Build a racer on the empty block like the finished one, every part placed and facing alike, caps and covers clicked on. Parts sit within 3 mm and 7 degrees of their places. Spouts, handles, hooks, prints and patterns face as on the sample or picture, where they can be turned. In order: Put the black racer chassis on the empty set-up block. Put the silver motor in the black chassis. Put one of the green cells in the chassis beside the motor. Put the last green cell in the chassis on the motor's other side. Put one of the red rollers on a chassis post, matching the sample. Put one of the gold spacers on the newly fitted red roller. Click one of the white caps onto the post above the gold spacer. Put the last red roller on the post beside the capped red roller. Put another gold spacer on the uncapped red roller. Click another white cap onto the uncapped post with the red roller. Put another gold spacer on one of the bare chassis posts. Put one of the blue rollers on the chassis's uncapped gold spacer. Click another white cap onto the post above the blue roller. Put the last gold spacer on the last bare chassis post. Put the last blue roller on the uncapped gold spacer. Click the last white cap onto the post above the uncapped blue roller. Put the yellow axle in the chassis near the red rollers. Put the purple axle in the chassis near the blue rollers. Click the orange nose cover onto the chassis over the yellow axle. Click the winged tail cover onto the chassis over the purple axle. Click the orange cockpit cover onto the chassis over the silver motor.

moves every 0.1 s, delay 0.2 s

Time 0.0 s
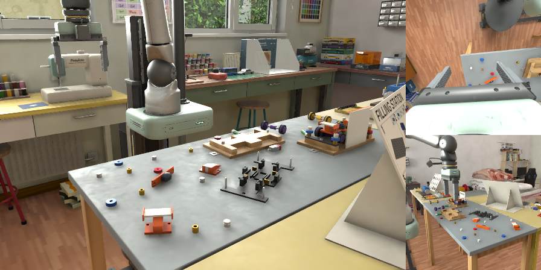C518 R418529475500600500581500559110e453447555

hold
R507502498500502500500
R519505496500505500500
R533509493500509500500
R544512490500512500500
R550514489500513500500
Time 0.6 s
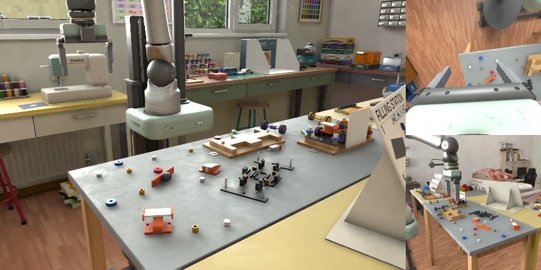C518 R424530474500600500584500555110e453447555

R552514488500514500500
R552514488500514500500
R552515488500514500500
R551515489500514499500
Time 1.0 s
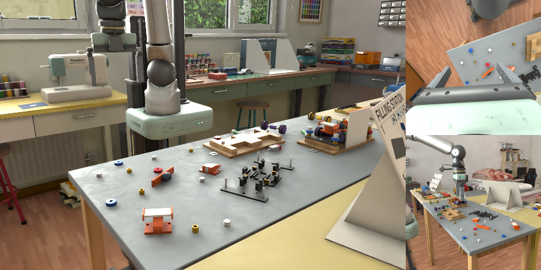C518 R446536469500600500593500537110e456447554

R552514489500514499500
R552514488500514500500
R552514488499514500500
R552514489499514500500
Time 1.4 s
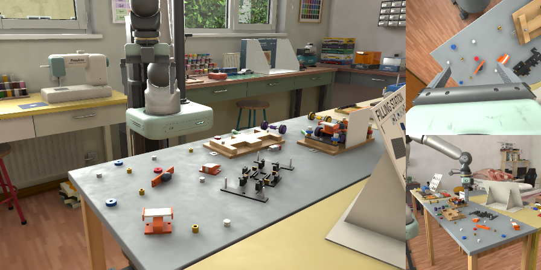C518 R471543463500600500599500513110e461449545

R552514489500514499500
R552515488500514499500
R551515488500514500500
R552514488500514500500
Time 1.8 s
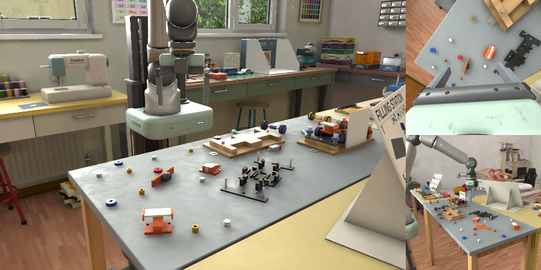C518 R494550458500600500600500492110e468453536

R552514488499514499500
R551514489499514499500
R551514489500513500500
R551515488500512500500
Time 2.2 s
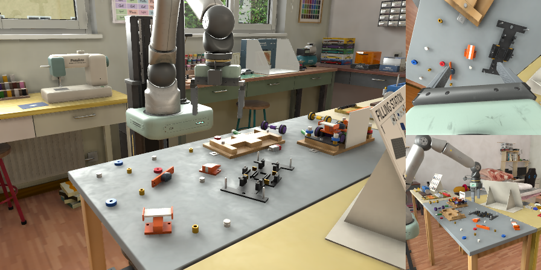C518 R517556453500600500596500471110e478460526

R550517488500512500500
R541515491500511499500e522521483
R528512494499509499500
R514507497499506500500
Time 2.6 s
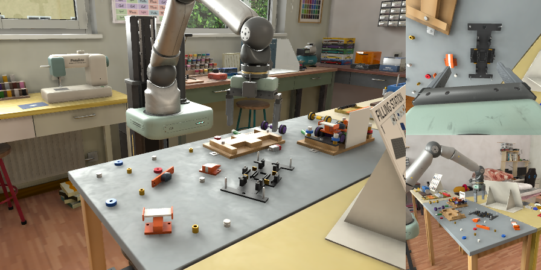C518 R536562449499600501590501456110e488467519

R506504499500503500500
hold
hold
hold
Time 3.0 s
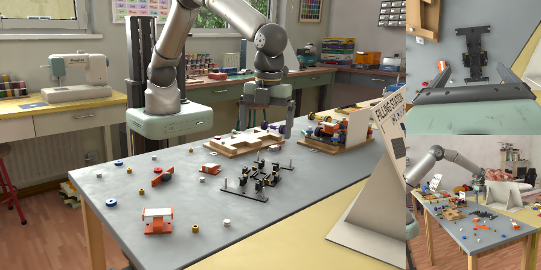C518 R542565448500600500586500449110e493472516

R498508497
R497517494
R497526491
R496530489
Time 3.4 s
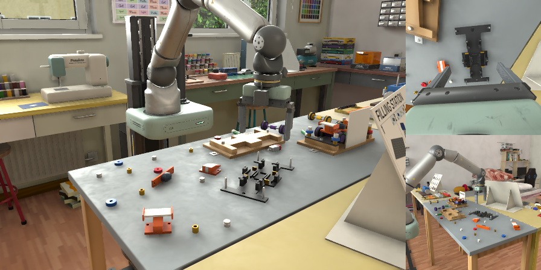C518 R541567447500600500586500449110e493472515

R496527490
R497519493
R499509497
hold
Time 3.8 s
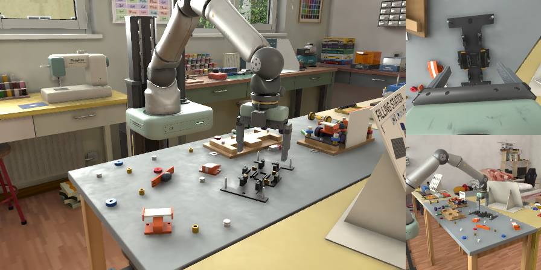C518 R540579443500600500586500449110e495479509

hold
hold
hold
R500509500
R500518500
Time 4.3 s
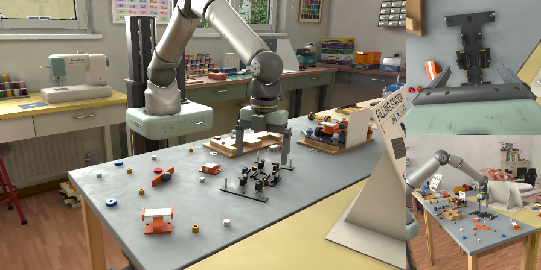C518 R540580442500600500586500449110e495479509

R500523500
R500523501
R500519500
R501512500
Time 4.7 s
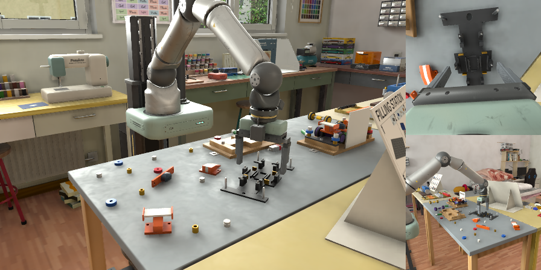C518 R540588442500600500586500449110e496482507

R500506500
hold
hold
R501499500500500500494
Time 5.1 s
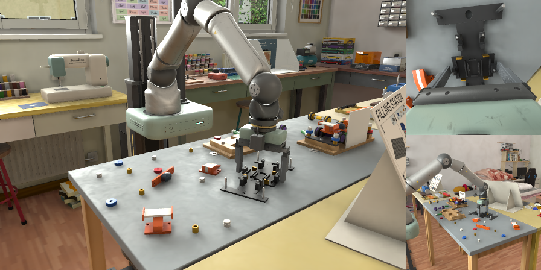C518 R540593442500600500586500449110e498485505

hold
R500500500500500500494
hold
R500500500500500500494
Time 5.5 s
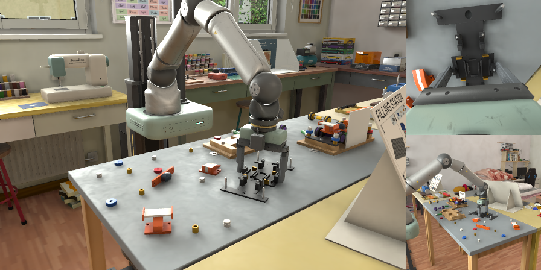C518 R540592442500600500586500449098e498485505

hold
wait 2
R500495500500497500494
R500491501500493500500
R500488502499487500500
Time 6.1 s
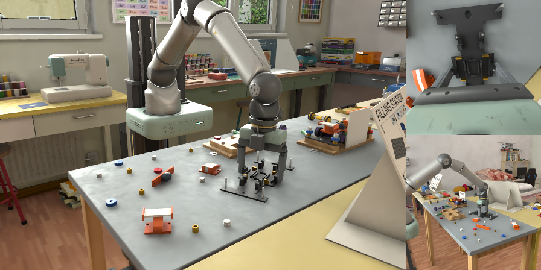C518 R540592442500600500586500449097e497484505

R499489504500483500500
R499489506500482500500
R499489507500481500500
R501490509500481500500
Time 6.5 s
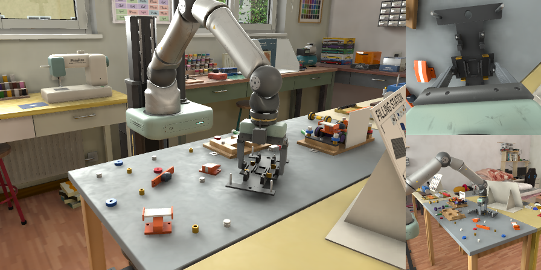C518 R540588444500600500595500468097e495481507

R500492510500481500500e490493502
R500493512501481500500
R499493513501481500500
R500494515500481500500
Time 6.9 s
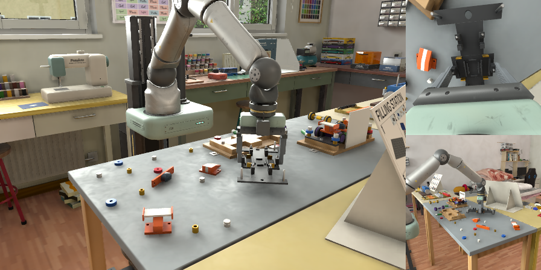C518 R540584447500600500600500494097e492478508

R500495516500481500500
R500496518500482500500
R499496519500482500500
R499497520500481500500
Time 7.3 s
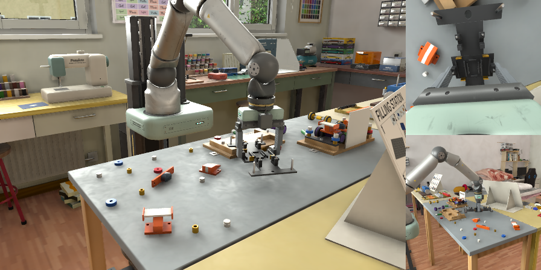C518 R540581454500600500597500523097e489474510

R500498520500481500500
R500499519500481500500
R499499519501481500500
R499499518501481500500
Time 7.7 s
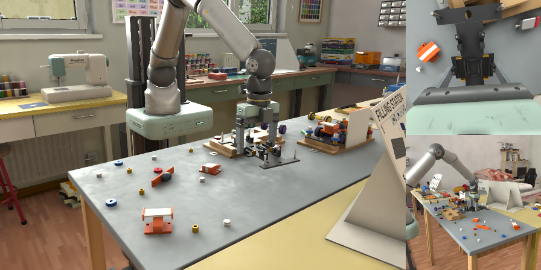C518 R540580462500600500587500550097e486470514

R500498518500481500500
R500499518500481500500
R500499518500482500500
R499499518500482500500
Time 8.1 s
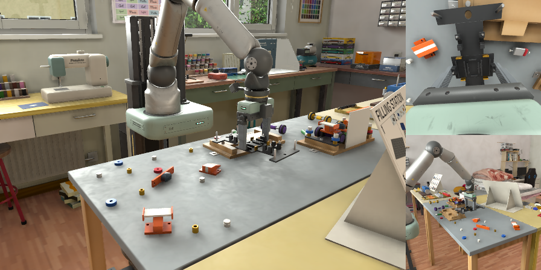C518 R539580471500600500566500575097e483466517

R499499519500481500500
R500499519500481500500
R500499518500481500500
R500499518500481500500
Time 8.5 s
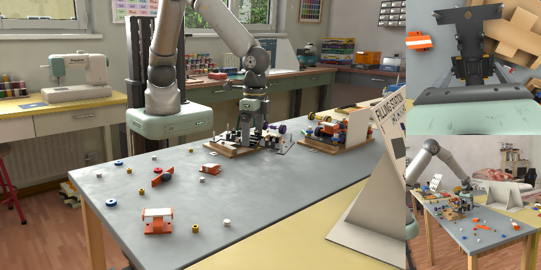C518 R539579479500600500542500591097e481464520

R499498518500481500500e494496503
R499498520500481501500e494495503
R499499521500482500500
R500500523500481500500
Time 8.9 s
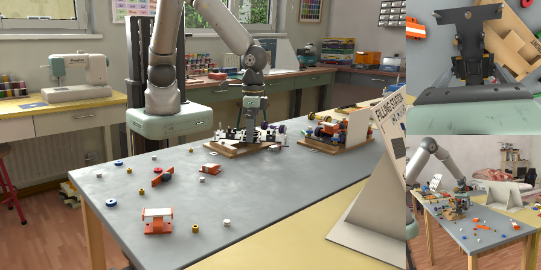C518 R539579487500600500513500599097e478462522

R500500523501481500500
R500501521501481500500
R499502519500481500500
R500502517500481500500
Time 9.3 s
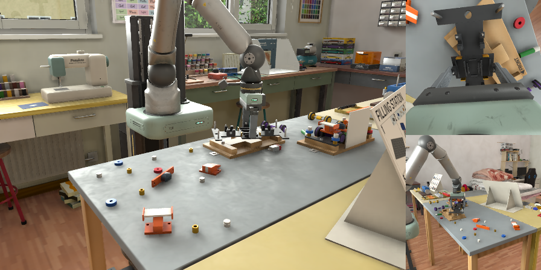C518 R539579497500600500485500599097e477460525

R500503514500482500500
R499504511500482500500
R500505510500482500500
R500505506500485500500
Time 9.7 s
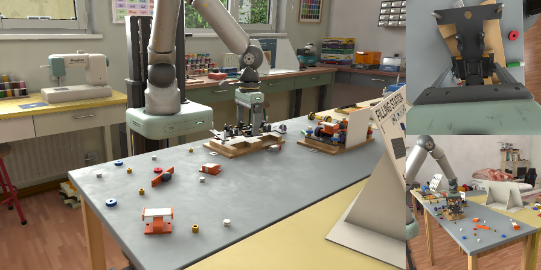C518 R538580504500600500460500592097e476459526

R500503504500490500500
R500501502500495500500
hold
hold
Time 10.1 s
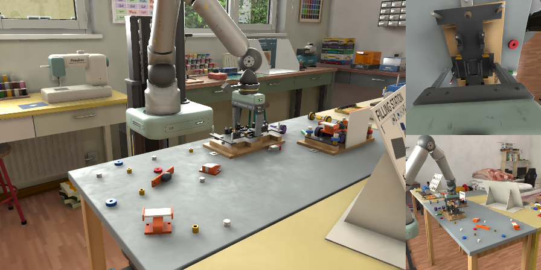C518 R538582507500600500441500581097e476460524

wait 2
R500502500
R501504500
R501505500
R500505500
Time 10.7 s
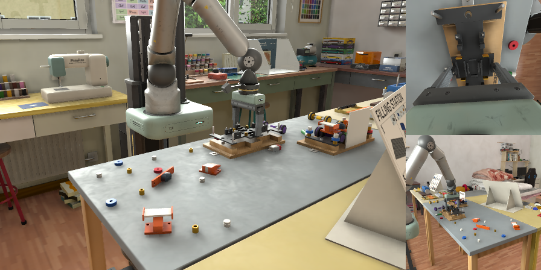C518 R538582507500600500440500580097e476460524

R500506500
R500507500
R500505500
hold
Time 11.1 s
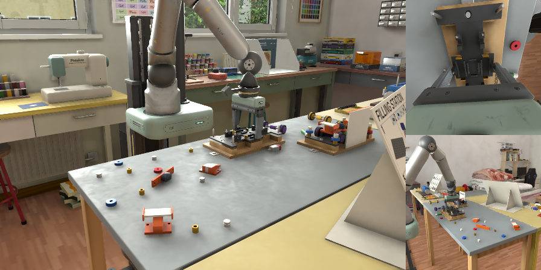C518 R539585507500600500440500580097e478461522

hold
hold
R500500500500500500511
hold
hold
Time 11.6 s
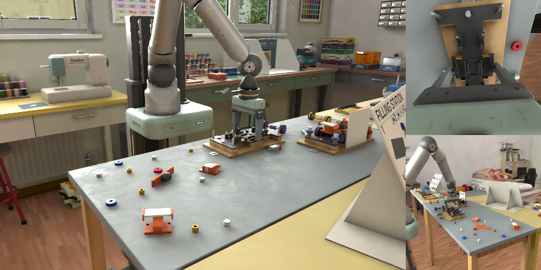C518 R539586507500600500440500580097e478461522

hold
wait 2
R500492500500499500500
R501485501500498500500
R505481507500493500500
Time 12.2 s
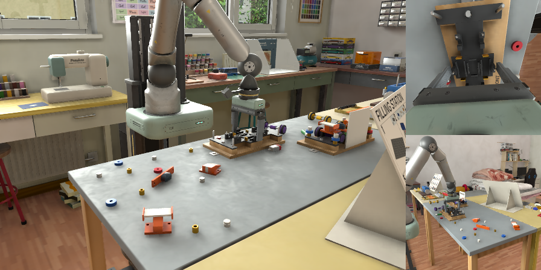C518 R539586507500600500440500580108e478461522

R512478514500488500500
R518473521500486500500
R522470527500486500494
R524469530500487500500
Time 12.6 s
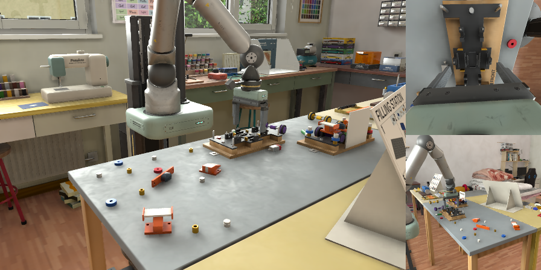C518 R542576511500600500430500571108e476457528

R524469530500487500500e502496511
R523471529501487500494
R522475526501487500500
R516484519500488500494
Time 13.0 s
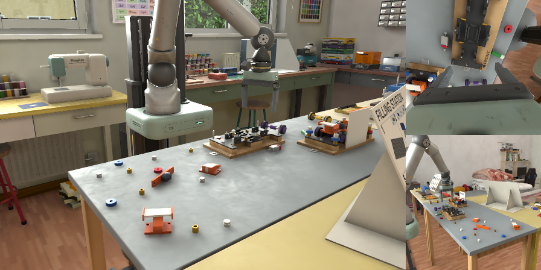C518 R551564523500600499418501558102e476455533

R509494511500491500500
R503498504500496500494
hold
R500500500500500500494
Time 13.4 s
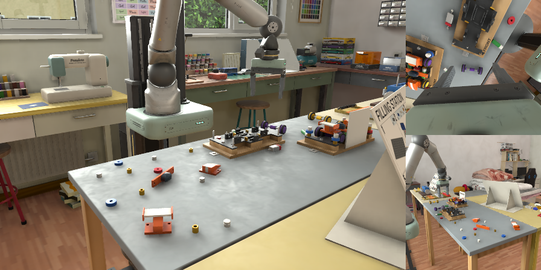C518 R558557531500600500409500542083e478455534

hold
R500501500500500500494
R500500500
R500500500500500500494
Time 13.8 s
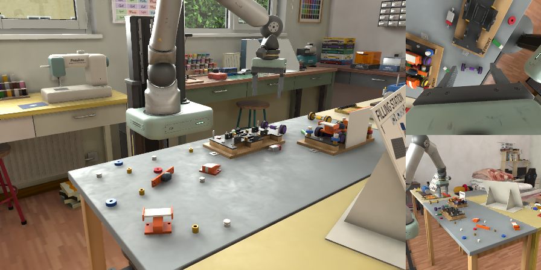C518 R558556531500600500409500542078e478455534

hold
R500500500500500500494
hold
R500500500500500500494
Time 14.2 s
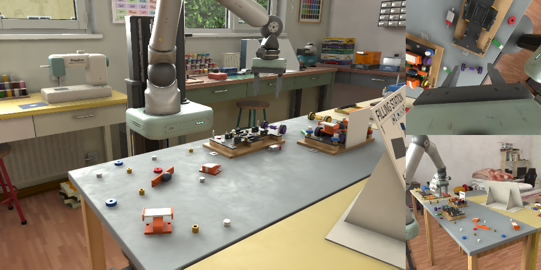C518 R558557531500600500409500542059e478455534

hold
R500500500500500500494
hold
R500500500500500500494
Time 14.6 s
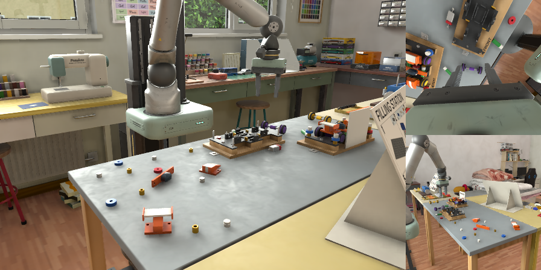C518 R558556531500600500409500542047e478455534

hold
R500500500500500500494
hold
R500500500500500500494
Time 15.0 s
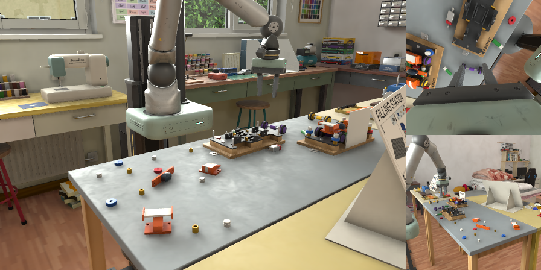C518 R558556531500600500409500542042e478455534

hold
R500500500500500500497
R501502497500498500500
R501506491500494500504
